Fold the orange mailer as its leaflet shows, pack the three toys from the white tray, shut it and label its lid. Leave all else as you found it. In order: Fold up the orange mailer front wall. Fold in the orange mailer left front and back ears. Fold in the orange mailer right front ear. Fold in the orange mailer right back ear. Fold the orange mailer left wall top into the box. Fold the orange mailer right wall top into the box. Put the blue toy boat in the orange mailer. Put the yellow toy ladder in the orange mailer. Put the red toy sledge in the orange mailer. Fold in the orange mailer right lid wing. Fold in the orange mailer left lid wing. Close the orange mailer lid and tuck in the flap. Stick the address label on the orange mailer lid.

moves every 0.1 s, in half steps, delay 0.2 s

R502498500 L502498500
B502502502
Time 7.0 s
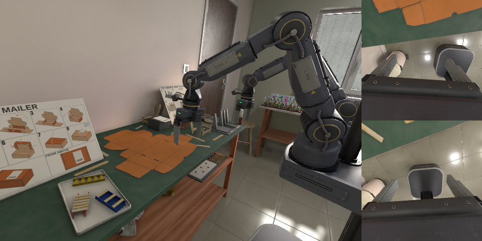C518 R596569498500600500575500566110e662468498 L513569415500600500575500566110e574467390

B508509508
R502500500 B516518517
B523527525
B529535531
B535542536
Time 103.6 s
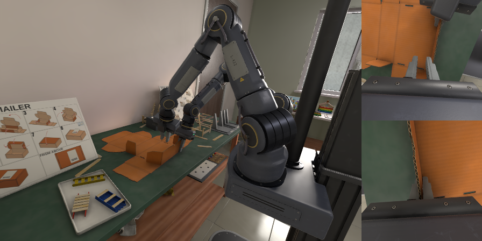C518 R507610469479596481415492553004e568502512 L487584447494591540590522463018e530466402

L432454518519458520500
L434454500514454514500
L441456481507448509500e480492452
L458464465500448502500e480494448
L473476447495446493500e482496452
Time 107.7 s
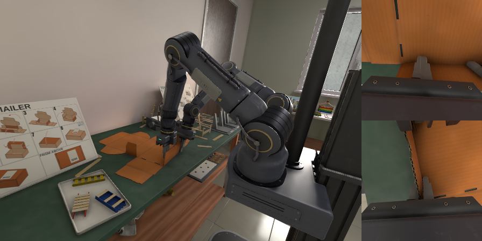C518 R507610469479596481415492552005e568502512 L491608444500600500548500588000e501487398

L440500471
L445500462
L454500453
L456498453
L444492485502506502500
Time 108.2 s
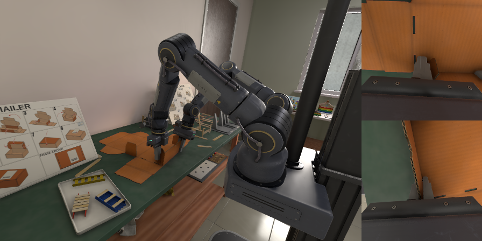C518 R507610468479596481415492553005e568502512 L480608439500600500548500588000e497489391

L435486526506520503540
L464486553510552503540
L500486564515584506540e480526486
L530490563519600508540
L544496549519604508540
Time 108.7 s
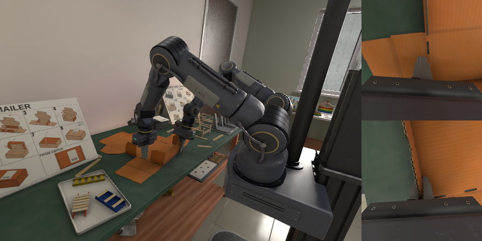C518 R507610468479596481415492553005e568502512 L466606439500600504564497577000e492493385

L546504533519604508540
L541510519517600506540
L531516510515588504540
L523520505515572504540
L512518503508540503533
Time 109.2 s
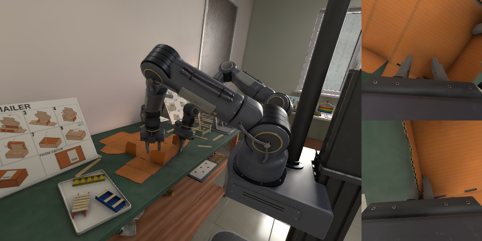C518 R507610468479596481415492553005e568502512 L476606451506598520600496491051e487500379

L506518501
L502518502
L502516502
Le496516500
hold
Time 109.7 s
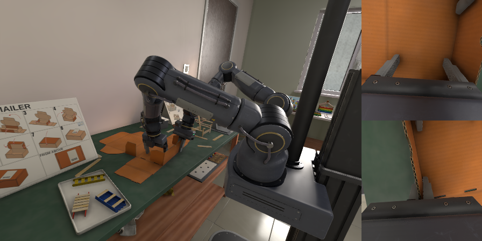C518 R507610468479596481415492553005e568502512 L479610452511597523591500458098e484507376

L502516500
hold
R504514498498500498515
R504504498498494498500
R503494496500488500535
R509488493500486502500
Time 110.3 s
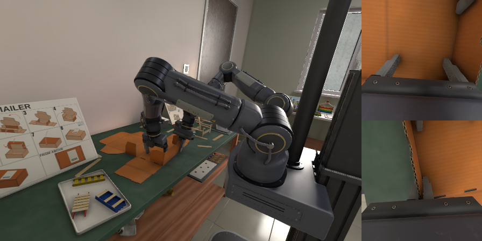C518 R507610468479596481415492552005e568502512 L479610452511597523591500458098e484508376

R517484488500486502540
R521486487500492500537
R523486489
R523486491
R523482491
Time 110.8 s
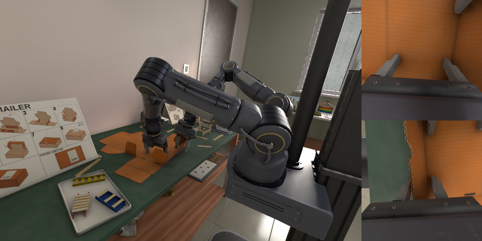C518 R510608467481596479410491543050e570501513 L479610452511597523591500457098e484508376

R518460496e527478507
R512436501
R497422510
R478426521500502500460
R448452538500516496460
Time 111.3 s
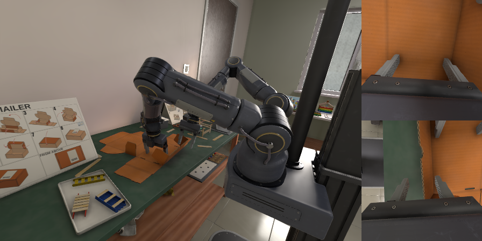C518 R515598465481596479410491543058e576494513 L479610452511597523591500457098e484508376

R422484552499532494460
R412502559499538492500
R417504566501542492460
R438510572501558490467e460524487
R457518578502576486500e466518484
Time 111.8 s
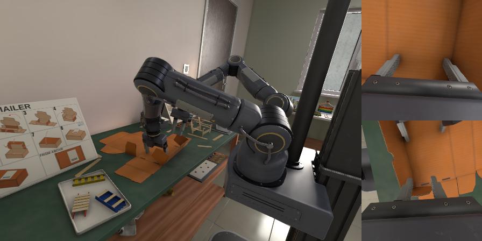C518 R499588477481597482420495560033e574494512 L479610452511597523591500457098e484508376

R474524584502586484500e468516484
R484524583502588482500e470516483
R488524584502590482500e466524484
R488526584502590482500
R487534578502582484500
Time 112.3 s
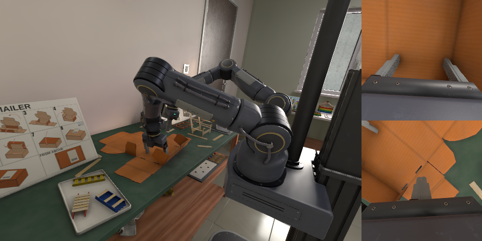C518 R488593498487599494476503597000e565499508 L479610452511597523591500458098e484508376

R484542568502570486500
R479558547501542492500
R479562523
R487542512
R497514504
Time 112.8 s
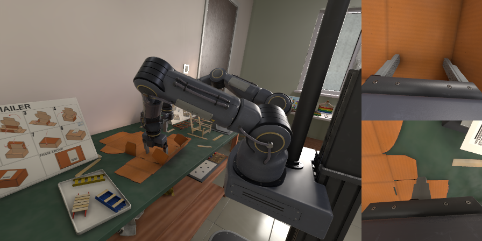C518 R484604517500600499543501590000e554514504 L479610452511597523591500458098e484508376

R500500500
hold
hold
hold
R500506500
R500512500
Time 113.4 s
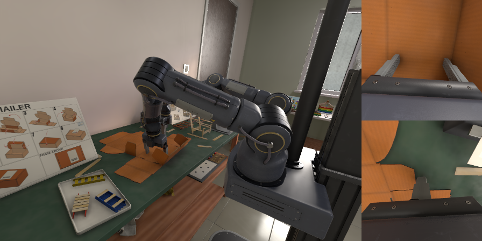C518 R482610519500600500543500590000e552519504 L479610452511597523591500458098e484508376

R500510498
R497502494
R495500489
R494498485
R497494488
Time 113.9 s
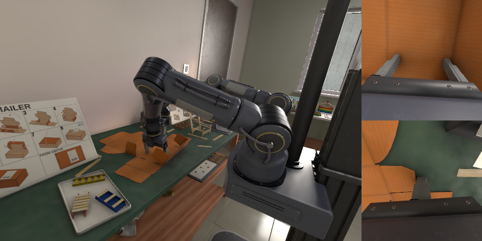C518 R481611518500600500543500590000e551520503 L479610452511597523591500458098e484508376

R497486488
R496480486
R496476484
R496472482
R495468478498500500500
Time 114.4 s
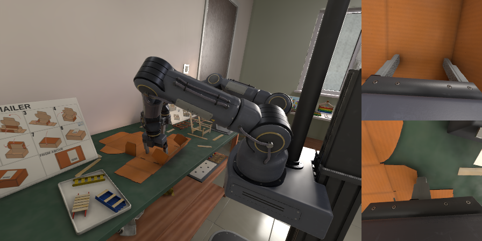C518 R480609517500600501543499590000e551519502 L479610452511597523591500458098e484508376

R490464471
R488468463
R485474456
R482484450
R482496448
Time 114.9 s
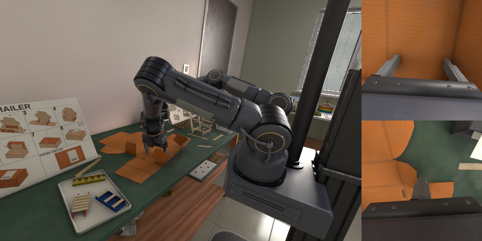C518 R478599512500600501543499590000e550514500 L479610452511597523591500458098e484508376

R483498456
R481498458e485510480
R481502456e485514480
R483510458
R483518462
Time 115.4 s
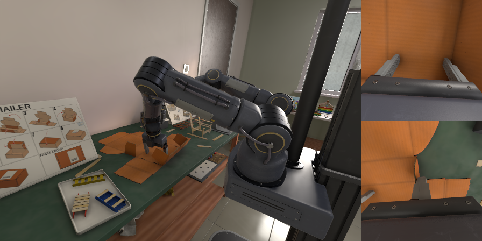C518 R472598500500600500543500590000e547513494 L479610452511597523591500458098e484508376

R486526467
R489532473
R491538477
R494532487
R503488506500496500500
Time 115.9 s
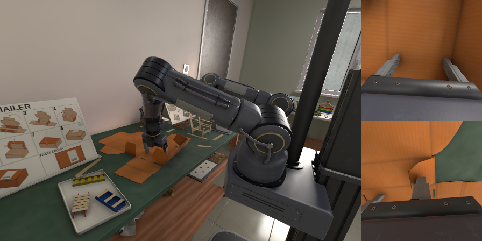C518 R468605491500600500543500590000e542519488 L479610452511597523591500458098e484508376

R512440529500486500500
R522418548500454500500
R527422553500422500540
R521446540500414500540
R512476517500418500540
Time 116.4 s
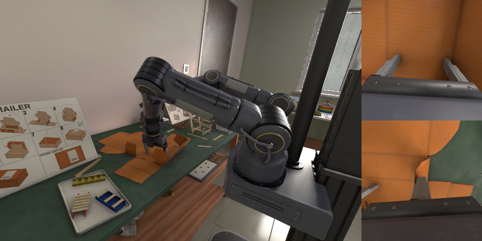C518 R470595497500600500520500598000e544515491 L479610452511597523591500458098e484508376

R506494501500422500540
R504496498500424500540e503510512
R502498498500422500540
R502500500500422500540
R502498498500422500540
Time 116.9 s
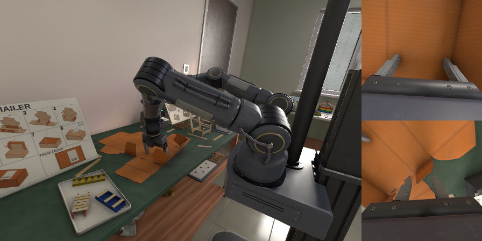C518 R473590500500600500447500585052e549511496 L479610452511597523591500458098e484508376

R504498498500430500535
R504500498500456500500
hold
hold
hold
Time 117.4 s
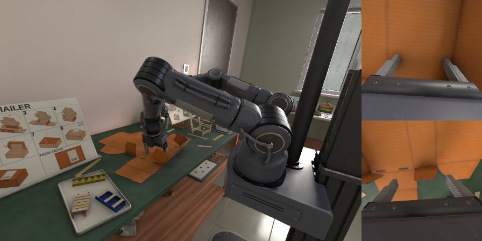C518 R473590500500600500410500543109e549512497 L479610452511597523591500458098e484508376

R502530500500500500500
R504562500500498500500
R506576499
R506566497500498500500
R509534495
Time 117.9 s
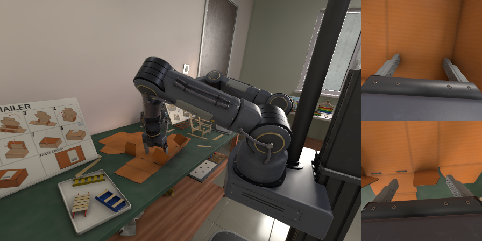C518 R473598500500600500409500542109e548516498 L479610452511597523591500458098e484508376

R515498494
R519470494500500496500
R521458491497500492500
R526456485495500489500e509484505
R534456482494500487500
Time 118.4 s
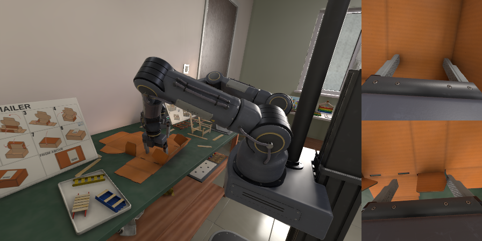C518 R476601498502600500409502542109e549516499 L479610452511597523590500457098e484508376

R542464481492500487500
R544470481492500487500
R546480480495500489500
R546488478497500492500
R544496479
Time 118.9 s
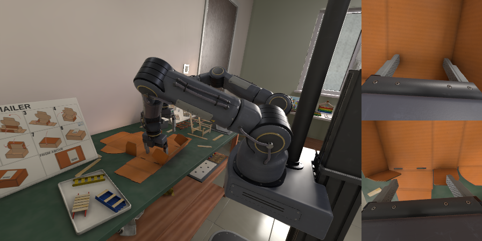C518 R486591493513599494410515541109e553510501 L479610452511597523590500457098e484508376

R538504481
R529510488505500509500
R519514492508500517500
R509510495506500513500
hold
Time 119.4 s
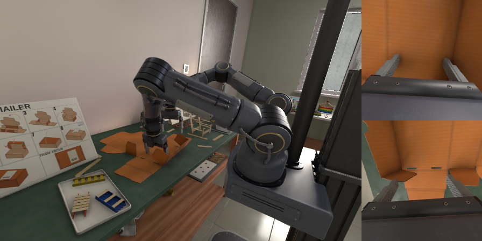C518 R496592489510599496410511541109e559503504 L479610452511597523590500457098e484508376

hold
R502486500500500502481
R499468506498500504500
R488470536488502516500
R477492563477504523500
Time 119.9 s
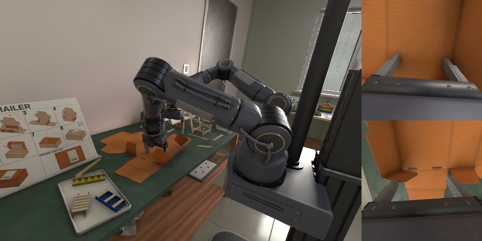C518 R496590489507600496409508541109e562499505 L479610452511597523590500457098e484508376

R468516568478504521500
R462538551486504514500
R457554531493502507500
R460556517
R466530486e468538486
